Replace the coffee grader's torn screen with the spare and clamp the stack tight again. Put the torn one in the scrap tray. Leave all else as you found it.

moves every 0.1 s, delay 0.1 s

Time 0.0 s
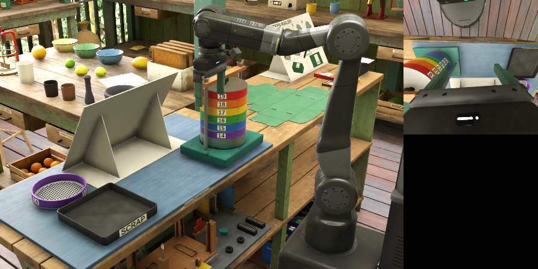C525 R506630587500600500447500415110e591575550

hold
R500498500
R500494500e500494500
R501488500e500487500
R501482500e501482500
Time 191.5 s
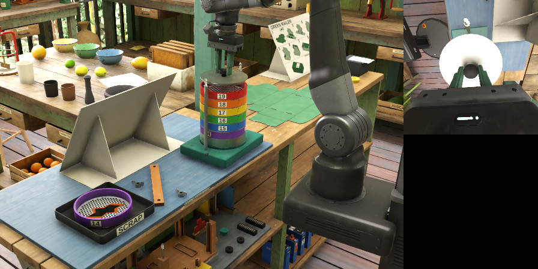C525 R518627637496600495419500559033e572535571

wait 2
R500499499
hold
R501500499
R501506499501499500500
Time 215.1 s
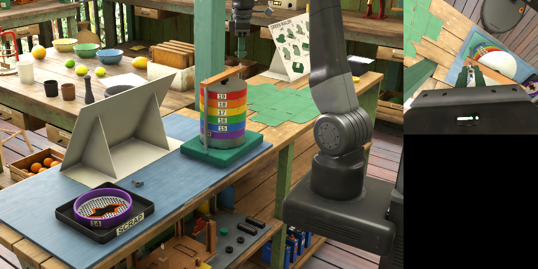C525 R534618659500600500497500400016e574536578

R501508498
R500504498
R500501499
hold
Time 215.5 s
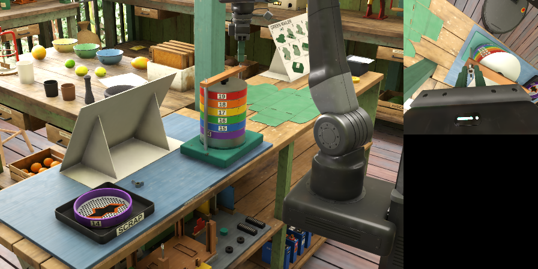C525 R533621659500600500497500400016e573536579

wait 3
R500500498
R500500497
hold
hold
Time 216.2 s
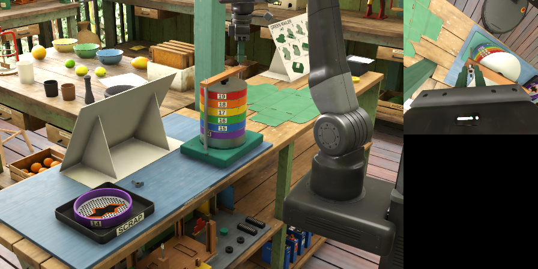C525 R533622659500600500497500400016e573536579

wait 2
R500500498
R500502498
R501504499
R501505499
R500505499
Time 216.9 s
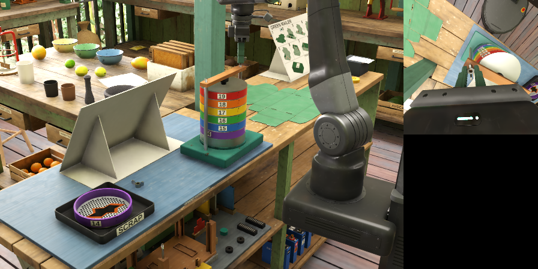C525 R533623658500600500497500400016e573537579

R500504499
hold
hold
R500500498500500500530
hold
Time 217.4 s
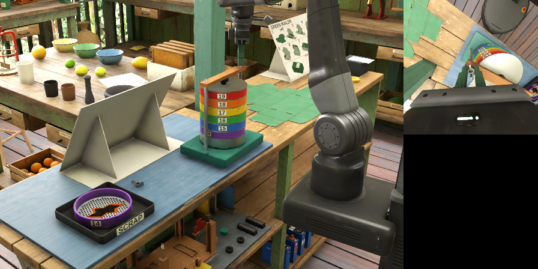C525 R533625659500600500497500400016e573537580

hold
hold
hold
hold
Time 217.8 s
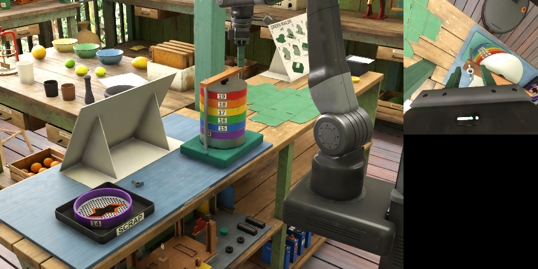C525 R533625658500600500497500400046e572537579

R500499500
R491497506
R482496512
R484498517
R492499519
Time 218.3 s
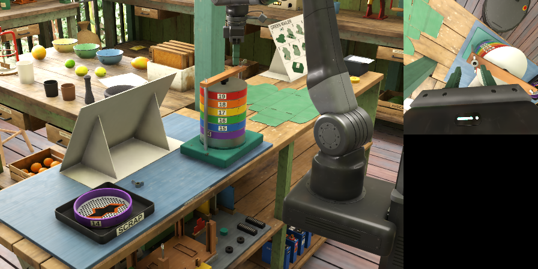C525 R528624662500600500497500400046e570538582

R504500518
R515500516
R523499509
R527499501
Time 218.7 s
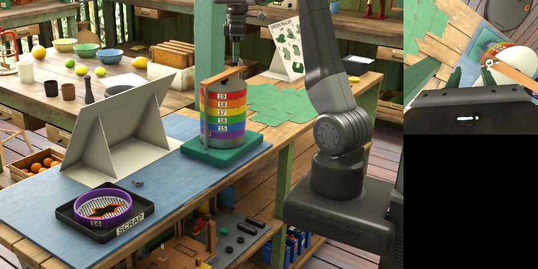C525 R531624670500600500497500400046e568541588

R525499491500500500500
R519499484
R507499480
R496499478
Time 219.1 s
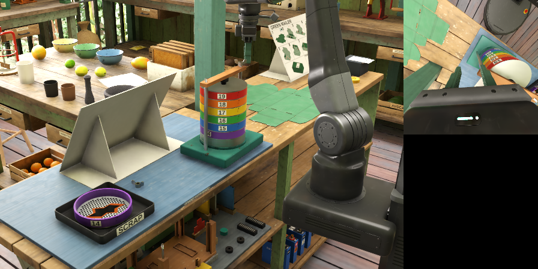C525 R540624666500600500497500400046e573538585

R486500482
R478500488
R475500497
R475500506
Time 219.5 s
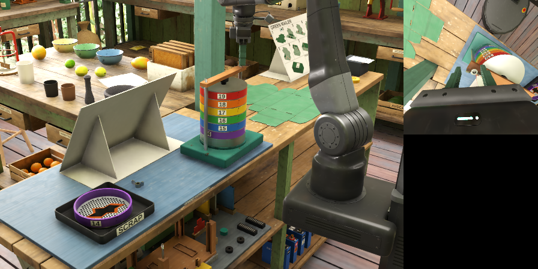C525 R533624660500600500497500400046e572537581

R483499514
R493499519
R506499519
R516500515
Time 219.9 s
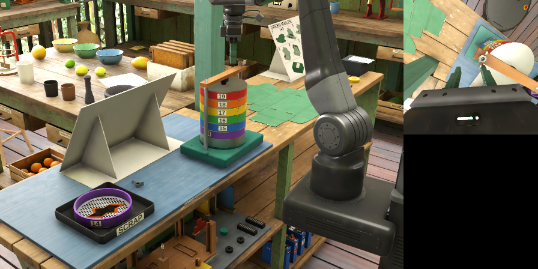C525 R527624667500600500497500400047e567540586

R524500508
R527499500
R524499491
R518499483
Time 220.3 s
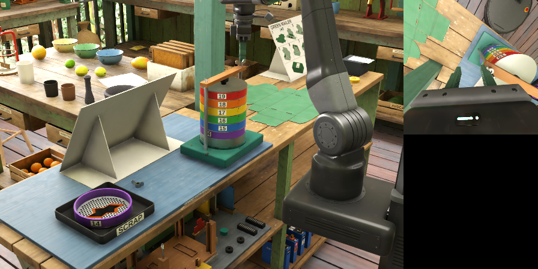C525 R537624670500600500497500400046e570540588

R506500479
R495499478
R485499483
R478499489
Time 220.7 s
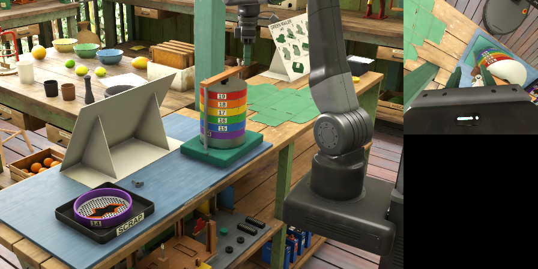C525 R538625662500600500497500400046e574537581

R475500499
R476500507
R484500515
R494500519
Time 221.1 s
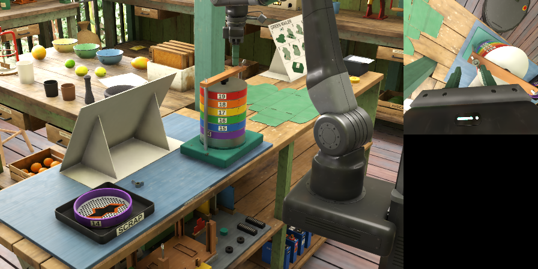C525 R528625663500600500497500400046e569539583

R507499518
R517499515
R525499507
R527500499
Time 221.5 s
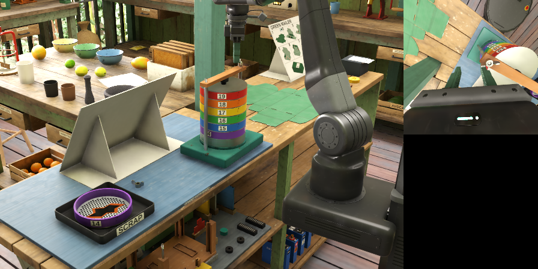C525 R532625670500600500497500400047e568541589

R524499490
R517499483
R505499478
R494499478
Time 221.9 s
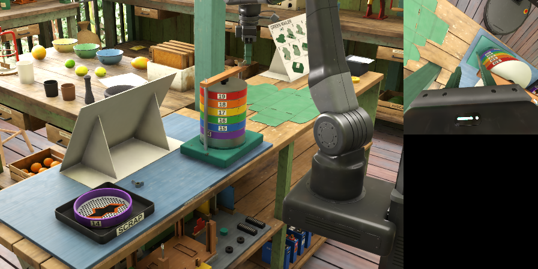C525 R540625666500600500497500400046e573538585

R484499484
R476500491
R474500500
R476500508
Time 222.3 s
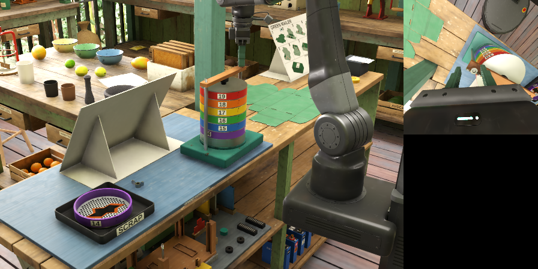C525 R533625660500600500497500400046e572537581

R486500516
R497500519
R508499518
R518499514
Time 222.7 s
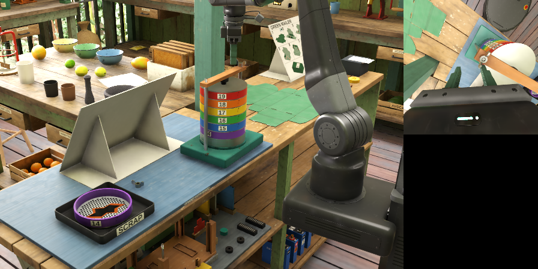C525 R528625667500600499497499400047e567541587

R525499506
R527499497
R523499488
R516499482
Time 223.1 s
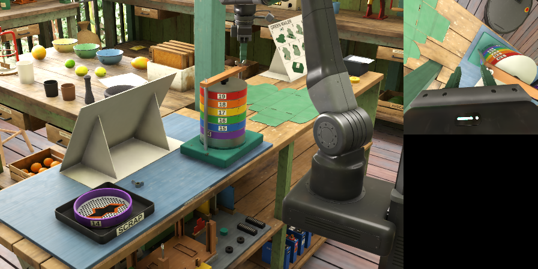C525 R538625669500600500497500400046e570540588

R504500479
R493500479
R482499484
R476499491
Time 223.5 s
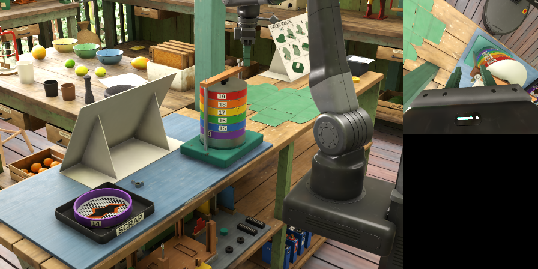C525 R538625661500600500497500400046e574537581

R477500502
R482500509
R494500504
R506500492
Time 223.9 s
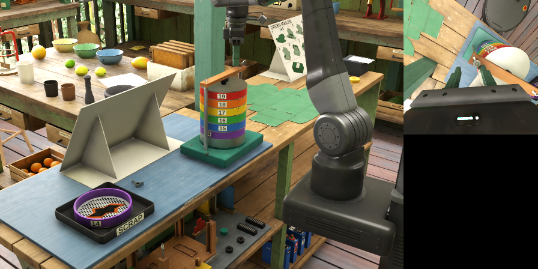C525 R529625663500600500497500400046e569539584

R512499486
R512499488
R507500493
hold
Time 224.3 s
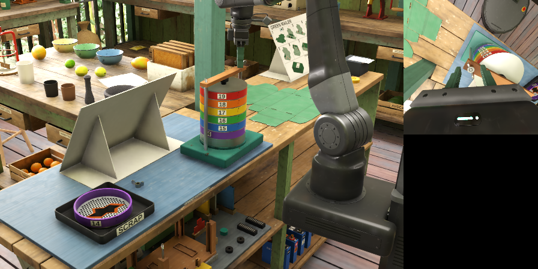C525 R533626658500600500497500400046e572537580

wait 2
R501499499500500500460
R501499499500500500460
R501499499500500500460
hold
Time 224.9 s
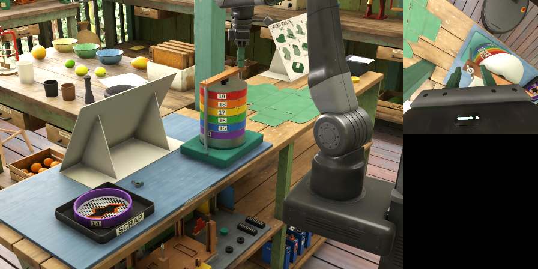C525 R533626658500600500497500400046e572537580

R500499499500500500464
hold
R500499498500502500500
R500499498500515500500
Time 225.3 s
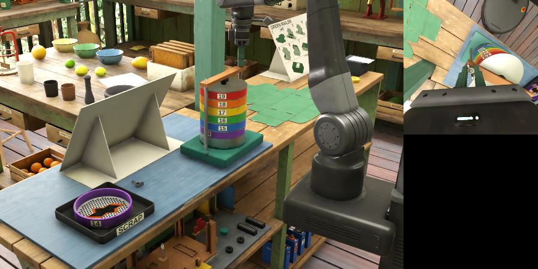C525 R533626659500600500497500400016e572537580

R500499498500530500500
R501499498500537500500
R501499498500539500500
R501499498500539500500
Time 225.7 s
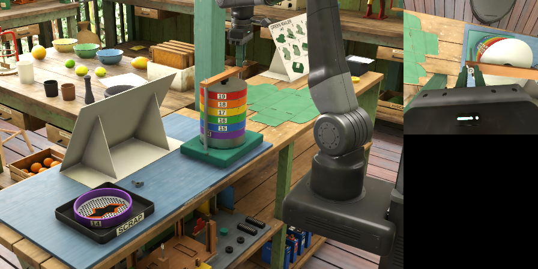C525 R533626659500600500453500412015e572537580

R501499498500539500500
R500499498500540500500
R500499498500540500500
R500499498500540500500
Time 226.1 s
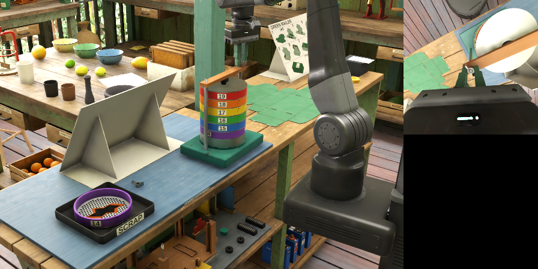C525 R533626658500600500412500453016e572537580

R500499498500539500500
R500499498500531500500
R501499498500522500500
R501499498500518500500
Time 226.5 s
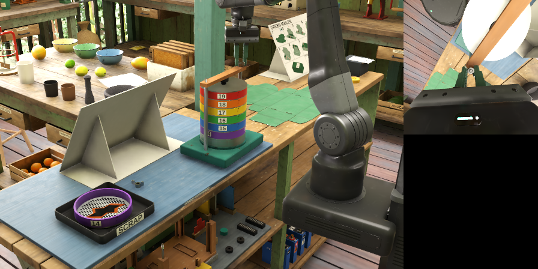C525 R533626659500600500400500498016e572537580

R500499498500498500500
hold
hold
hold
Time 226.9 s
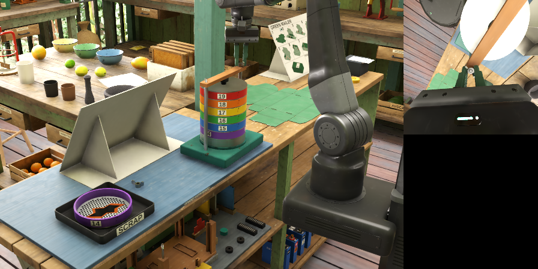C525 R533626658500600500400500498016e572537580

hold
R500499499500500500525
hold
hold
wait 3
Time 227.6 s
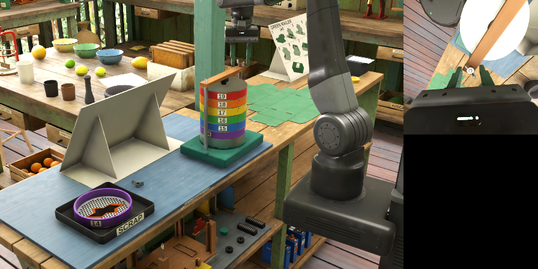C525 R533626658500600500400500499041e572537580

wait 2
R501495498
R501489498
R501484499
R499482498
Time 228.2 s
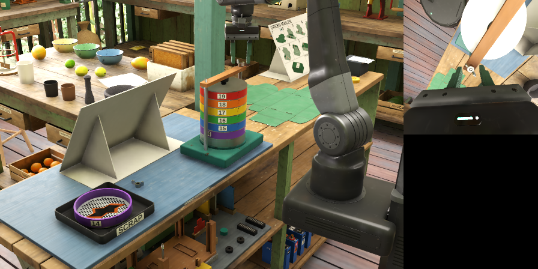C525 R533623658500600500400500499041e573537579

R491483492500497500500
R481486486500494500497
R472493479500491500500
R466500475500488500500
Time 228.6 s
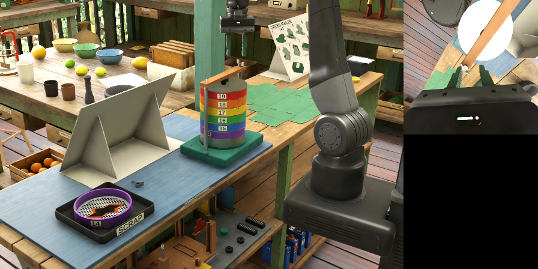C525 R527616654500600500400500492041e573536577

R462506471500486500500
R460510469500486501500
R460514468500487501500
R461517467500487500500
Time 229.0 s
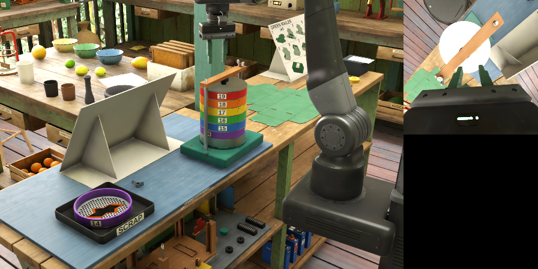C525 R510619642500600500404500472038e568536573

R462519466500486500500
R463521466499486501500
R465523466499487501500
R467525465500487501500
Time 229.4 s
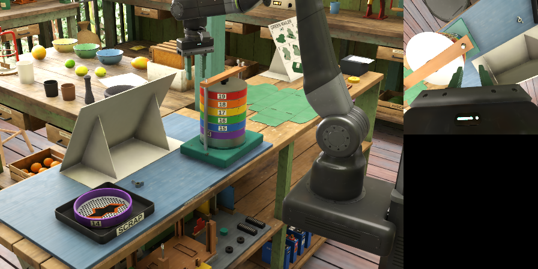C525 R493629627500600500412500452038e560538570

R469526465500487501500
R470527465500486500500
R471528465500486500500
R472529464500487501500
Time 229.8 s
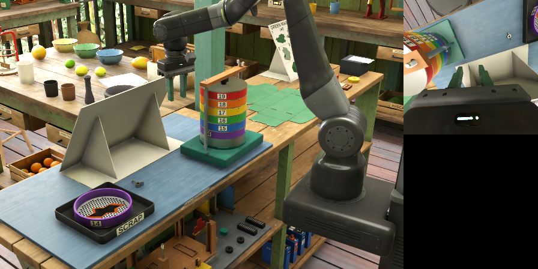C525 R479641611501600501424501435038e550541567

R474530464500487501500
R474531465499487501500
R474531466499486500500
R475531466500486500500
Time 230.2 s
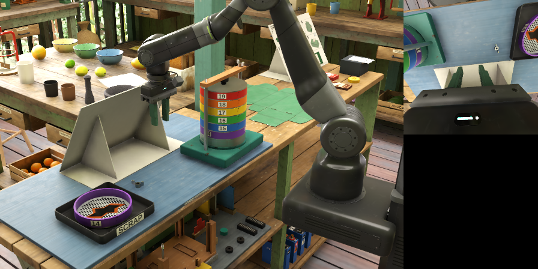C525 R466655596500600500439500421038e539547563

R478532467500487501500
R480531469500487501500
R482529473500487501500
R484527476499487500500
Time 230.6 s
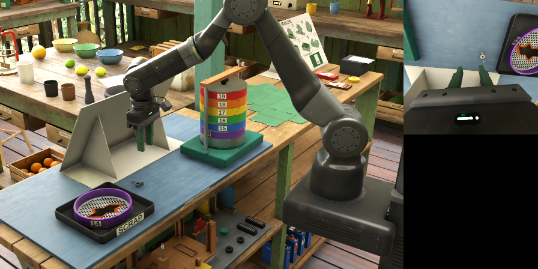C525 R456669581500600501457501410038e527554557

R488525481499489500500
R491522486500492501500
R496518493
R500514498
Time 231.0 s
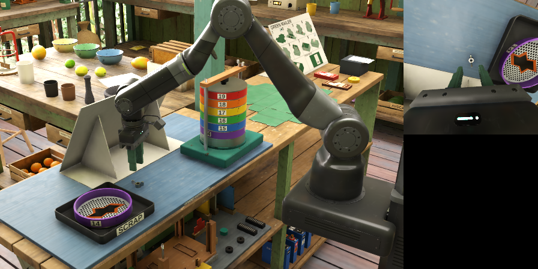C525 R450680574500600500470500404038e519562554

R502509501
R502506501
hold
R501500500
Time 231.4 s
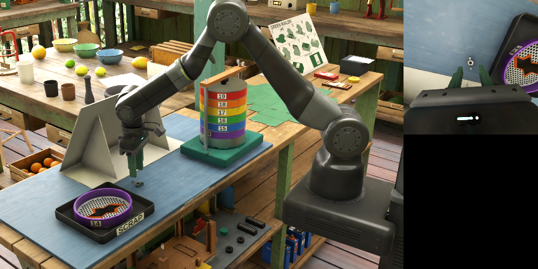C525 R450685574500600500470500405038e517564553

hold
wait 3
R502499502
hold
hold
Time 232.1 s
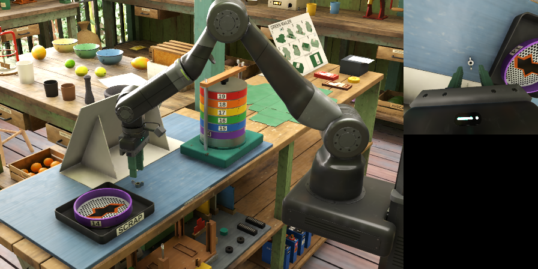C525 R451685574500600500470500405038e517564554

hold
R501508500
R502518500
R502521500
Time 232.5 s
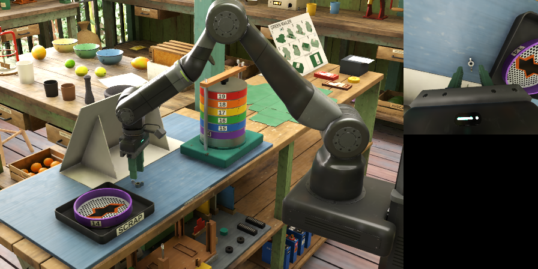C525 R451687574500600500470500405038e516565554

R502519500
R502514500
R502509500
hold
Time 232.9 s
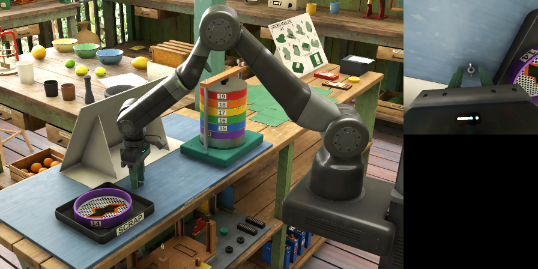C525 R451695574500600500470500405038e512569554

R501500500
R501499500500499500463
hold
hold
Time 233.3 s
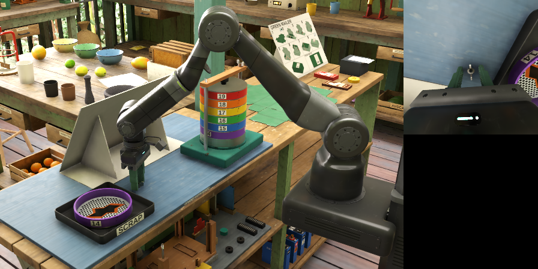C525 R451696574500600500471500404038e512570554

hold
hold
hold
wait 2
R501495500
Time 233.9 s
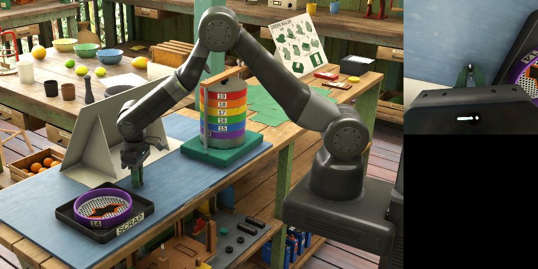C525 R451696574500600500471500404016e512570554

R501491500
R501487500
R502484501
R508478506
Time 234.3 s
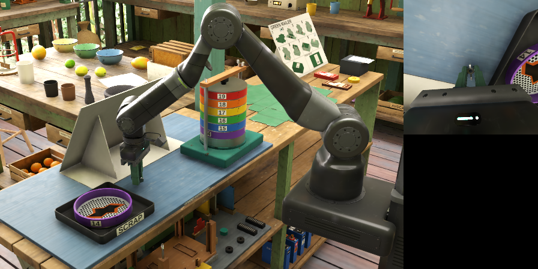C525 R451692574500600500471500404016e513568554

R514472510500499500500
R519467514500497500500
R522464517500496500500
R525461520500496500500
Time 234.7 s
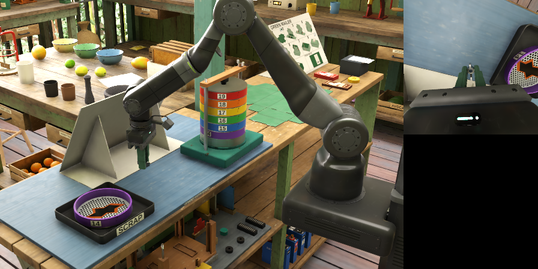C525 R457679579500600500474500403016e521560555

R527459521500496499500
R527458521500496499500
R528458521500496500500
R528457521500496500500
